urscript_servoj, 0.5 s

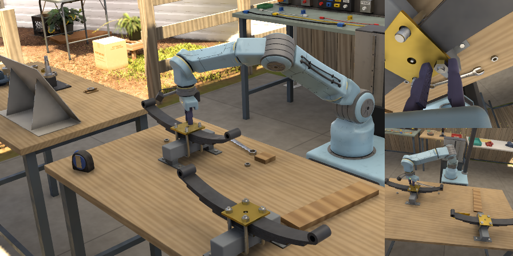R joints 3 50 -64 82 19 90 110, 516 -345 123, 0 -1 -100, -44 -90 1, 25. Torso joints 473. Camera 1645 1115 824, -57 -73 -37, -77 64 -7
servoj([0.0542, 0.8813, -1.1185, 1.4378, 0.3365, 1.5630, 1.9136])
rq_move(167)
set_torso([0.473])

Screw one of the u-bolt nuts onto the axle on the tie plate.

servoj([0.1959, 0.7592, -0.7799, 1.3960, 0.1418, 1.4219, 1.0632])
